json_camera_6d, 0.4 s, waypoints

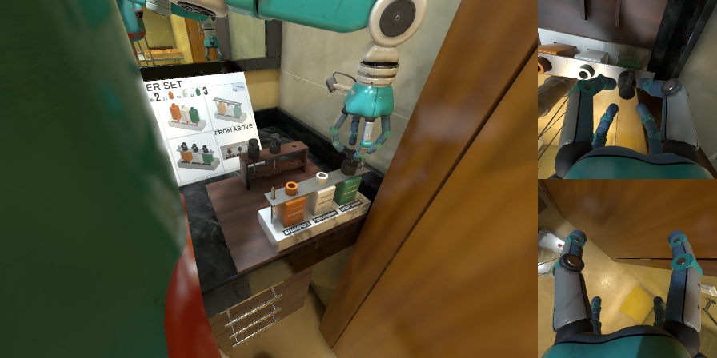R 368 59 -427, 49 49 72, 47 55 -69, 126, tips 0 -73 123, 72 0 123, 0 72 123, -72 0 123. L 181 -67 433, 1 78 62, 14 -62 77, 44, tips 0 29 123, 29 0 123, 0 -28 123, -28 0 123. Base. Head 58 38. Camera 407, 0 -79 -62
{"right": {"position": [0.368, 0.059, -0.427], "rotation": [0.733, -0.679, -0.040, 0.472, 0.550, -0.689], "gripper": 0.126, "thumb": [0.000, -0.073, 0.123], "index": [0.072, 0.000, 0.123], "middle": [0.000, 0.072, 0.123], "ring": [-0.072, 0.000, 0.123]}, "left": {"position": [0.181, -0.067, 0.433], "rotation": [-0.989, -0.081, 0.120, 0.144, -0.619, 0.772], "gripper": 0.044, "thumb": [0.000, 0.029, 0.123], "index": [0.029, 0.000, 0.123], "middle": [0.000, -0.028, 0.123], "ring": [-0.028, 0.000, 0.123]}, "base": [0.000, 0.000, 0.000], "head": [1.013, 0.667]}

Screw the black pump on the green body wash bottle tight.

{"right": {"position": [0.368, 0.059, -0.427], "rotation": [0.732, -0.680, -0.040, 0.472, 0.550, -0.689], "gripper": 0.126, "thumb": [0.000, -0.073, 0.123], "index": [0.072, 0.000, 0.123], "middle": [0.000, 0.072, 0.123], "ring": [-0.072, 0.000, 0.123]}, "left": {"position": [0.180, -0.069, 0.432], "rotation": [-0.751, 0.418, -0.511, -0.661, -0.461, 0.592], "gripper": 0.044, "thumb": [0.000, 0.029, 0.123], "index": [0.029, 0.000, 0.123], "middle": [0.000, -0.029, 0.123], "ring": [-0.028, 0.000, 0.123]}, "base": [0.000, 0.000, 0.000], "head": [1.012, 0.667]}
